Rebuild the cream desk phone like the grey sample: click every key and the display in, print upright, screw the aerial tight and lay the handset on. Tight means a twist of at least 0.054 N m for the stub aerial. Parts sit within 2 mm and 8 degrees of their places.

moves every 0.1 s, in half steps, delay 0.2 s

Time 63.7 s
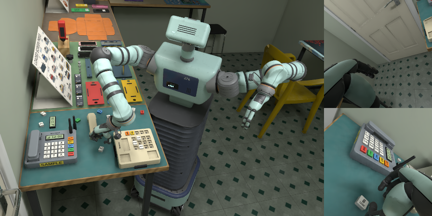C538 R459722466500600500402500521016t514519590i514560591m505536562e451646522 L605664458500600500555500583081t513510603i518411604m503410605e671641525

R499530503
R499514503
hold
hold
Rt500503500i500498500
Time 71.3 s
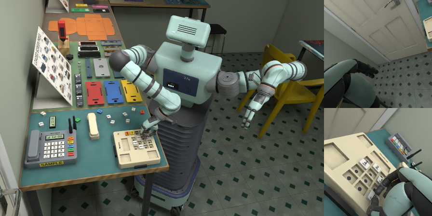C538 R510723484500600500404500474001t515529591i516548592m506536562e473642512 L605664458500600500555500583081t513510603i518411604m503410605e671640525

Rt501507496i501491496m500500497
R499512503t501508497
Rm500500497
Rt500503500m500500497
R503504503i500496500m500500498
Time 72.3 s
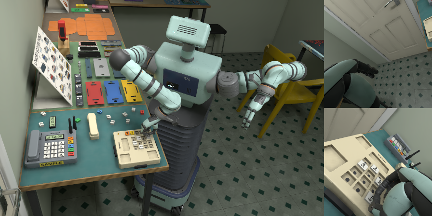C538 R510719484500600500403500475000t515532589i516545590m505536559e473641512 L605664457500600500555500583081t513510603i518411604m503410605e671641525

R413428512500524500500t499492501i499508500m500501503
R394448513500528500500t499497500
R385464514500530500500m500501501
R382478516501532502500t500499500
R380486517501534502500
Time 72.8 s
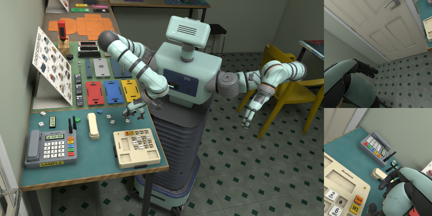C538 R486699487501600499400501498019t513517591i514562592m505536563e455628530 L605664458500600500555501583081t513510603i518411604m503410605e671641525

R380490517501534502500
R377494515501536502500
R377498515501536502500
R377500515501536502500
R377500515501538502500
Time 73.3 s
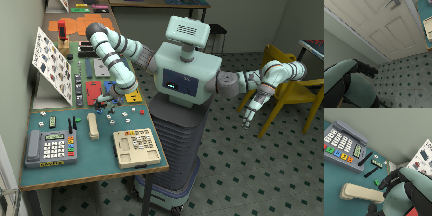C538 R456697490501600500404501528020t513517591i514562592m505536562e443628542 L605664458500600499555501583081t513510603i518411604m503410605e671641525

R378500517499538503500
R378500517500536504500
R377500515501534504500
R379504515501532502500
R380510517499532503500
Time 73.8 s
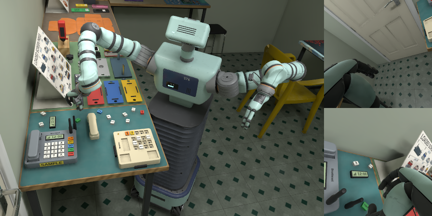C538 R419698494501600500421501562020t513517591i514562592m505536562e435633551 L605664458500600499555501583081t513510603i518411604m503410605e671641525

R384524515499530503500
R392538514499526503500
R421556511500522504500
R452566508500518504500
R478556504500512504500
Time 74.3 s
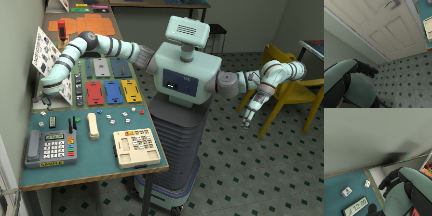C538 R390707498501600500441501581020t513517591i514562592m505536562e432644546 L605664458500600499555501583081t513510603i518411604m503410605e671641525

R495540504499506503500
R501520504
hold
R501498502500500500500
hold
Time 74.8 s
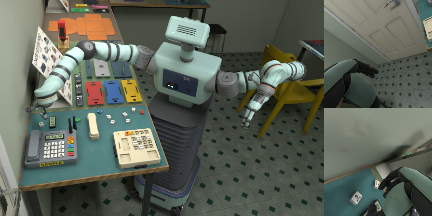C538 R388717498500600500446500584020t513517591i514562592m505536562e431650543 L605664458500600499555501583081t513510603i518411604m503410605e671641525

hold
R501498502
hold
hold
R503496503
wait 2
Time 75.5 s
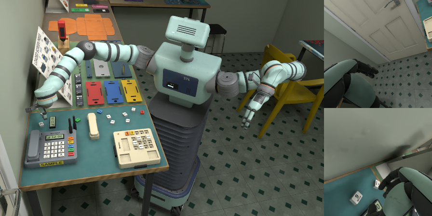C538 R388717498500600500446500584020t513517591i514562592m505536562e431650543 L605664458500600500555500583081t513510603i518411604m503410605e671641525

hold
R489510500
R478524500
R481544501500502500500
R490558502
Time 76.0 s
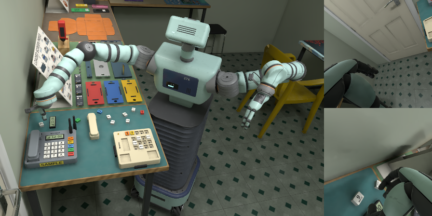C538 R386719498500600500446500584020t513517591i514562592m505536562e431651542 L605664458500600499555501583081t513510603i518411604m503410605e671641525

R497552503
R501534504
R503514503
R503502501
hold
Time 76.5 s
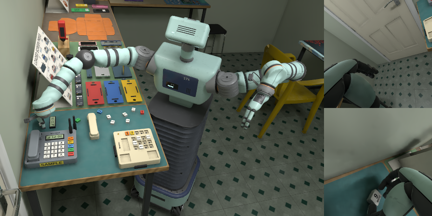C538 R384731498500600500447500585020t513517591i514562592m505536562e431660539 L605664458500600499555500583081t513510603i518411604m503410605e671641525

Rt500503500i500497500
Rt501505500i501495500
Ri501495500
Ri501495500
Rt500502500i500495500
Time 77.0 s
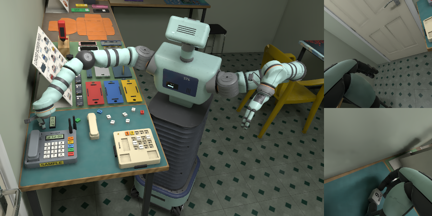C538 R384732498500600500446500584014t514520591i514558592m505536562e431661539 L605664458500600500555500583081t513510603i518411604m503410605e671641525

Ri500495500
Rt500498499i500499499
Rt500502498i501497498m500500499
Rt500507497i501494496m500500497
Rt501510497i502492496
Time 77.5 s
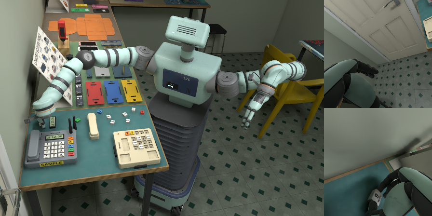C538 R384732498500600500446500584012t514520590i515554591m505536562e431661539 L605664458500600499555500583081t513510603i518411604m503410605e671641525

Rm500500497
Rt501509497i502490496m500500497
Rt501509497
Rm500500497
hold
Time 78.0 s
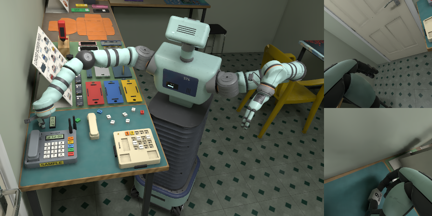C538 R384732498500600500446500584010t514523590i516554591m505536557e431661539 L605664458500600500555500583081t513510603i518411604m503410605e671641525

R501494504
R501478504m500500498
R503454501
R511426502499502503500
R524404501499504503500m500501499
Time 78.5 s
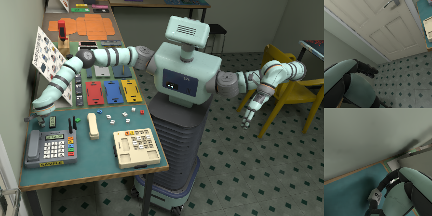C538 R384728498500600500446500584010t515523591i516554592m506536555e430660540 L605664458500600500555500583081t513510603i518411604m503410605e671641525

R552404497498506501500e509444518
R581414492496506501500
R601434489496508501500
R612452489496510501500
R618466489496510501500
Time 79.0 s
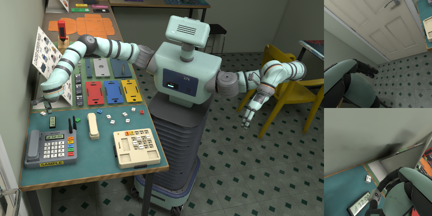C538 R398705496498600496450502587010t515523591i516554592m505537553e432644545 L605664458500600500555500583081t513510603i518411604m503410605e671641525

R622474487496508501500
R623482486494510502500
R623488486494510502500
R625494486494510502500
R626496488494512500500
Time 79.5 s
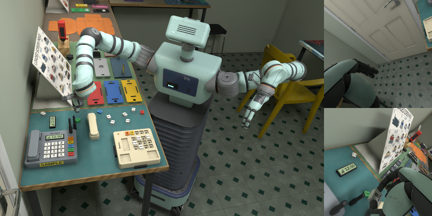C538 R434698491493599491458505591010t515523591i516554592m505537553e438635544 L605664458500600500555500583081t513510603i518411604m503410605e671641525

R624498488494510500500
R624500488496510501500
R623502486496510501500
R623504486494510502500e546526437
R624510488494510502500e550534436
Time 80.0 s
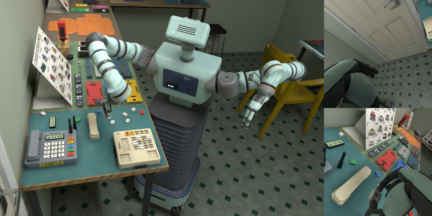C538 R465698487489599487466509594010t515523591i516554592m505537553e444635534 L605664458500600500555500583081t513510603i518411604m503410605e671641525

R622520487494510502500
R613536488496508501500
R603554490496506500500
R572570493496506500500
R538578498496506500500
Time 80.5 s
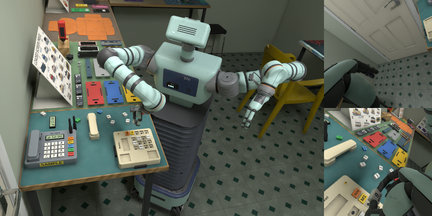C538 R498704483484597484473511596010t515523591i516554592m505537553e460644517 L605664458500600500555500583081t513510603i518411604m503410605e671641525

R514562503
R503540503
R500520504
R500508504
hold
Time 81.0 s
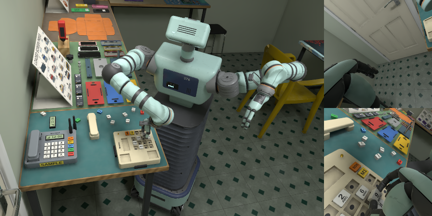C538 R505721482483597482476513596010t515523591i516554592m505537553e466658510 L605664458500600500555500583081t513510603i518411604m503410605e671641525

hold
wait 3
R497496503
hold
hold
hold
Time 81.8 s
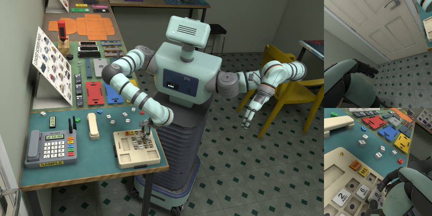C538 R505721482483597482476514596010t515523591i516554592m505537553e465658510 L605664458500600500555500583081t513510603i518411604m503410605e671641525

R499502503
R501508502
R501508502
R499506503
R500502506
R502500510
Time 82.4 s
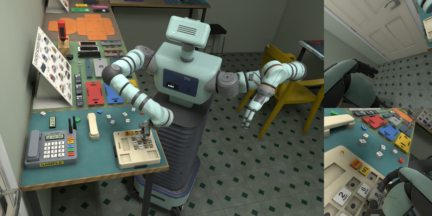C538 R505723482483597482476513596010t515523591i516554592m505537553e465660509 L605664458500600500555500583081t513510603i518411604m503410605e671641525

R498500507507500491500
R497502503514498482500
R496502501515498477500
R496500501515498477500
R497498503509498486500
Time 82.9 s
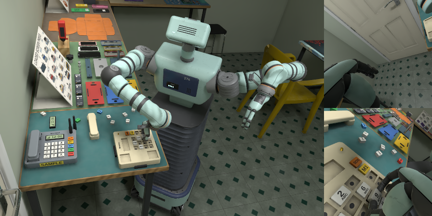C538 R506724483490599487476510597010t515523591i516554592m505537553e464661510 L605664457500600500555500583081t513510603i518411604m503410605e671641525

hold
hold
Rt502509496m500501499
Rt501507497i500492497m500500499
Rt500502499i500497499m500499500
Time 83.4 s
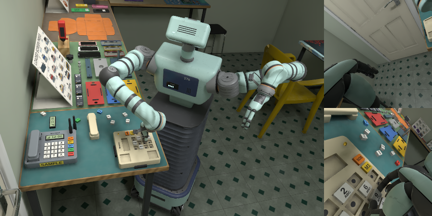C538 R506724483501600495476505597010t515523591i516554592m505537553e462663510 L605664458500600500555500583081t513510603i518411604m503410605e671641525

Rt499500500i500501500m500499501
Rt500498500
Rt500497500i501502500
Rt500497500i500503500
Rt500497500i500503500
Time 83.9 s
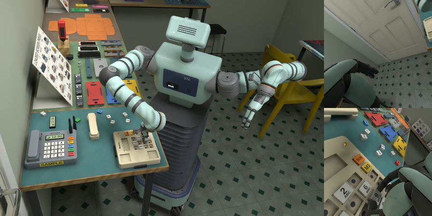C538 R506724483501600495476505597013t515521591i515555592m505537554e462663510 L605664458500600500555500583081t513510603i518411604m503410605e671641525

hold
R501496502t499500500
R501488502503498501500t500501500i500501500
R499480503507498502500t500504499i499497500m500500509
R498484501507498502500t500509499i499495500
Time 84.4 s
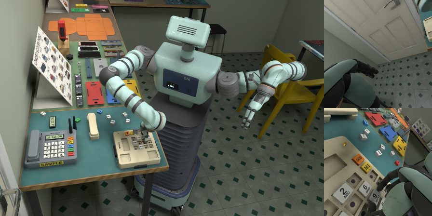C538 R506724483500600495476505597016t514518591i515558592m505537554e462663510 L605664458500600500555500583081t513510603i518411604m503410605e671641525

R497490499504496500500t500512500
R498494501t500509500i500495500
R499496503502500499500i501495500
R499500503t500498500i500495500
R499504503t500498500i500497500
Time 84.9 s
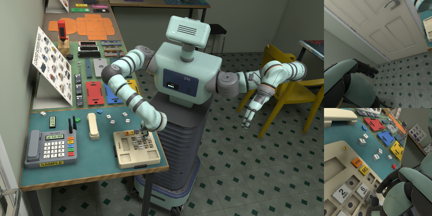C538 R506721483500600500474500596002t514529591i515552592m506537562e465660510 L605664458500600500555500583081t513510603i518411604m503410605e671641525

R499508503t500499500
R499512503t500499499i500498499
R499514503t501503498i501495498m500500499
R499516503t500501500i500499500m499500500
Rt501505499i501497499m500500499
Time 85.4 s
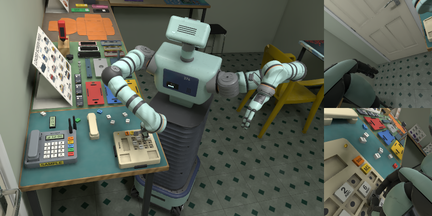C538 R506724483500600500474500597001t514529590i516548591m506537562e465661509 L605664458500600499555501583081t513510603i518411604m503410605e671641525

R498512501t501507498i501495498m500500497
Rt501509497i501493497e499516498
hold
Ri501496500m500500497
R498506501t501504499m500500498
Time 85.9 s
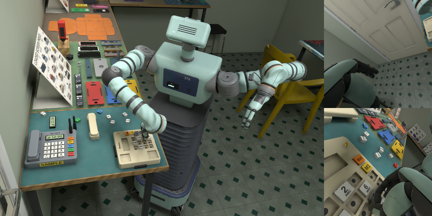C538 R506724483500600500474500597000t515534587i516544588m505537559e465662509 L605664458500600500555500583081t513510603i518411604m503410605e670641525

R498498501t501501500i500499501m500500499
R498488501t500497502i499504503m500500503
R498466501t499489503i497513503m500500505
R499448503t499495502i498506502
R500450506t499492501i498508501
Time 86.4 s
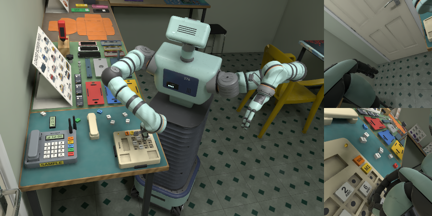C538 R505723482500600500474500597000t515533588i517545590m505537559e465662509 L605664457500600500555500583081t513510603i518411604m503410605e670641525

R500462506t499492500i499508500
R499478503
hold
hold
hold
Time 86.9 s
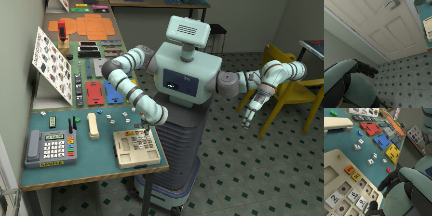C538 R506713483500600500474500597015t514520590i514559591m505537562e465654511 L605664458500600500555500583081t513510603i518411604m503410605e671641525

R500496504 L500494504
R500484504498500501500e512474504 L500482506e492468514
R500466504e523442510 L500466506498500501500e487434528
R500454506e529430514 L501456508e490424523
R500458506e530436512 L500458506e492428512
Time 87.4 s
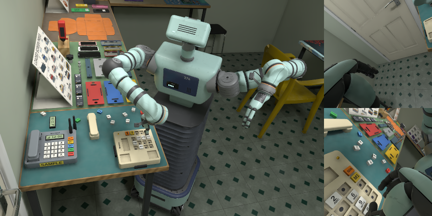C538 R506711482500600500474500597016t514520590i514560591m505537562e466652511 L605661458500600499555500583081t513510603i518411604m503410605e670638527

R498470501e529452508 L498468501e494440500
Re520474503 L496486495502500499500e492464497
R497500499 L496500495e494486496
hold
R498496501500500500500
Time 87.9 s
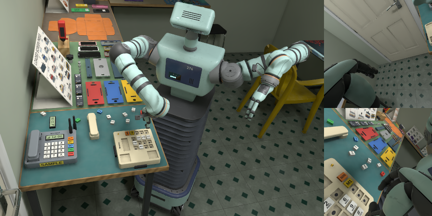C538 R506704483500600500474500597016t514520590i514560591m505537562e473637514 L605654458500600500555500583081t513510603i518411604m503410605e667620531

hold
R500494506t500498500i500501500
R490498513500502500500t500497500i500502500
R476504520500504500500
R457512534500510500500
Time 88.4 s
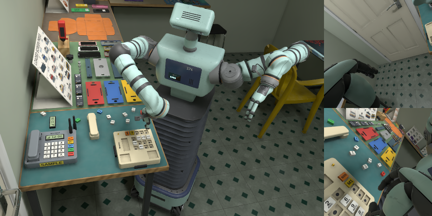C538 R505704483499600500474500597017t514519590i514560591m505537562e473636514 L605654458500600500555500583081t513510603i518411604m503410605e667620531

R439518547500516500500
R424520559499522498500
R418522566499526498500
R416524567500528500500
R416524565503528501500
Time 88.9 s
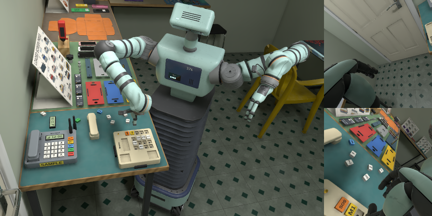C538 R488709496500600499491501600020t514517590i514562591m505537562e450639526 L605654458500600500555500583081t513510603i518411604m503410605e667620531

R424522559503524501500
R436518551500518500500
R451512538500512500500
R466508528503508501500
R482504515
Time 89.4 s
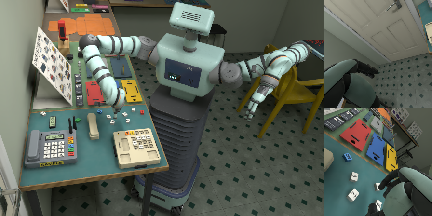C538 R469716511500600499511501599020t514517590i514562591m505537562e434642543 L605654458500600500555500583081t513510603i518411604m503410605e667620531

R494500507500502500500
hold
hold
hold
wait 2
R502498499
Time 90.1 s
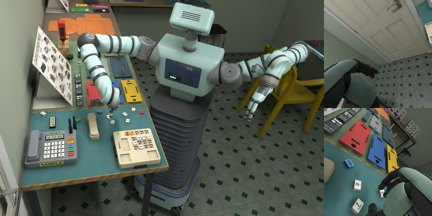C538 R466716513500600500514500599020t514517590i514562591m505537562e433642545 L605654458500600500555500583081t513510603i518411604m503410605e667620531

hold
hold
hold
R499512503
R498532501
R497548499500498500500
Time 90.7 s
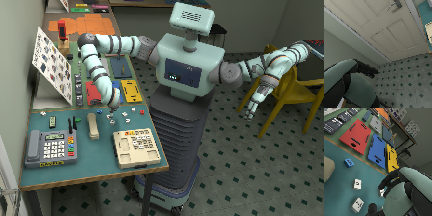C538 R466716512500600500514500599020t514517590i514562591m505537562e433642545 L605654458500600500555500583081t513510603i518411604m503410605e667620531

R498556501
R501546502
R501530502
R499514503
hold
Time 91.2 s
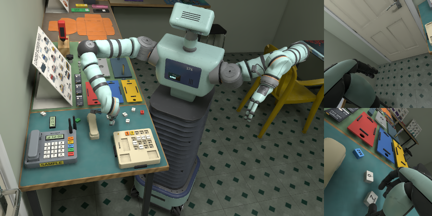C538 R466729512500600500513500599020t514517590i514562591m505537562e433650541 L605654457500600500555500583081t513510603i518411604m503410605e667620531

hold
R501498502t500502500i500497500
Rt501505500i500495500
hold
Ri500495500
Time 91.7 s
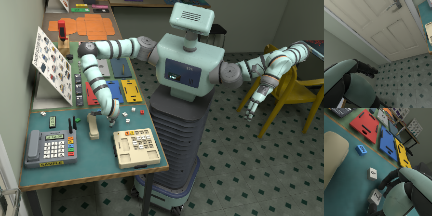C538 R466731512500600500513500599019t514518590i514560591m505537562e433651541 L605654458500600500555500583081t513510603i518411604m503410605e667620531

Ri500495500
Rt500502500i501495500
Rt499498500i500499500
Rt500502499i501497498m500500499
Rt500506498i501494497m500500497
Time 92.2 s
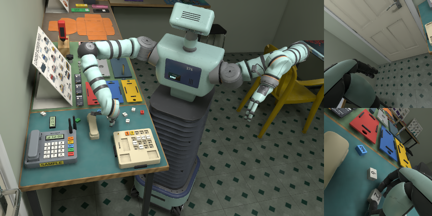C538 R466731512500600500513500599011t514522590i515554592m505537562e433651541 L605654458500600500555500583081t513510603i518411604m503410605e667620531

Rt501510497i501492496
Rt501508497m500500497
Rt501510497i502490496m500500497
hold
Rm500500497
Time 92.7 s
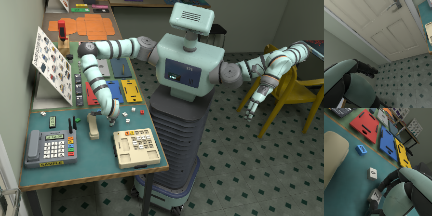C538 R466731512500600500513500599010t515523590i515554591m505537558e433651541 L605654458500600500555500583081t513510603i518411604m503410605e667620531

hold
R499496503
R501476502m500500498
R506452498499498503500
R522430481498492505500
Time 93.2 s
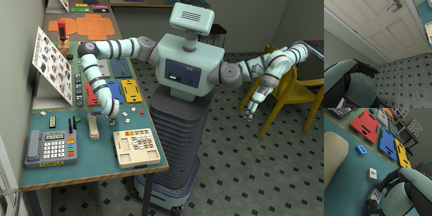C538 R466731512500600500513500599010t515523591i515554592m505537556e433651541 L605654458500600500555500583081t513510603i518411604m503410605e667620531

R543420462497486508500t501510496m500501498
R565434441495482510500
R581456421494480511500
R591476413492478512500
R593490413490478513500
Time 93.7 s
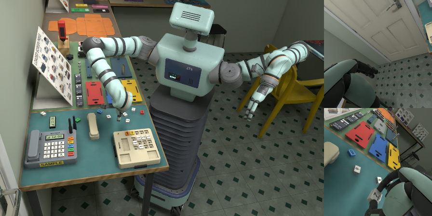C538 R477713501493600496501504600010t515523591i515554592m505538553e441641534 L605654458500600500555500583081t513510603i518411604m503410605e667620531

R591498413490478513500
R588506417489480511500
R579518427490482508500
R563530441491486505500
R536534465493490503500
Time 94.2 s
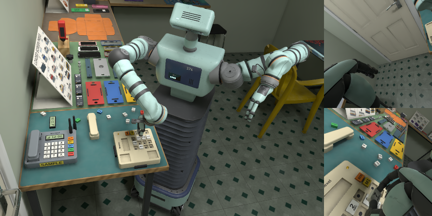C538 R502713476484598487481510598010t515523591i515554592m506538553e472641513 L605654457500600500555500583081t513510603i518411604m503410605e667620531

R512532487494494500500
R499522498
R499510503
hold
hold
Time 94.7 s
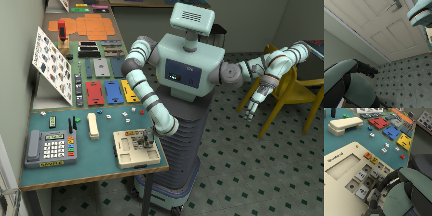C538 R509721469483597482474513596010t515523591i515554592m505538553e486648508 L605654458500600500555500583081t513510603i518411604m503410605e667620531

hold
hold
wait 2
R497496503
hold
hold
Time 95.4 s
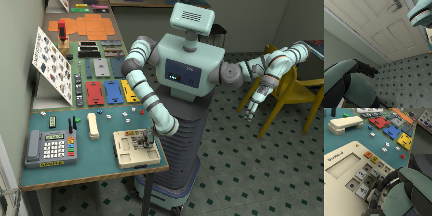C538 R509721469483597482474513596010t515523591i515554592m505538553e486649508 L605654458500600500555500583081t513510603i518411604m503410605e667620531

hold
R500502504
R500508504
R500508504
R500506504
R500504506
